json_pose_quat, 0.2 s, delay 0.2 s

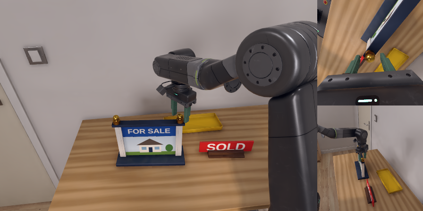R 576 201 230, 0 0 -100, 79 61 0, 55. Camera -43 293 682, 84 -1 -54, -3 -100 -3
{"arm": {"position": [0.576, 0.201, 0.230], "rotation": [0.002, 0.439, 0.898, -0.001], "gripper": 0.055}}

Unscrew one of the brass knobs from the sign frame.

{"arm": {"position": [0.576, 0.202, 0.217], "rotation": [0.002, 0.474, 0.880, -0.002]}}
